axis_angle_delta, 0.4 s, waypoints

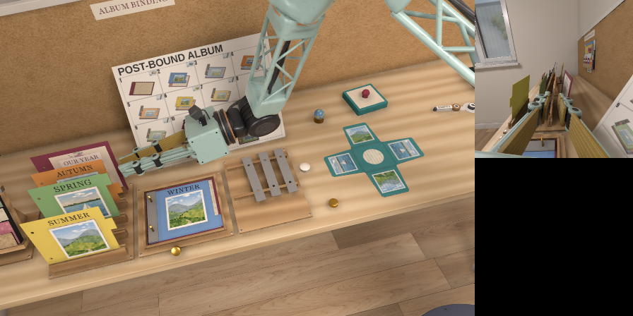R 852 -569 125, 98 5 -17, 1 -97 -22, 22. Base. Camera 634 46 778, -5 -65 -76, -98 19 -11

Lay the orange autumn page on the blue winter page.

position: 5.4 0.3 -1.0; rotation: 0.06 -0.22 -0.97 0.4
base: 0.0 0.0 0.0
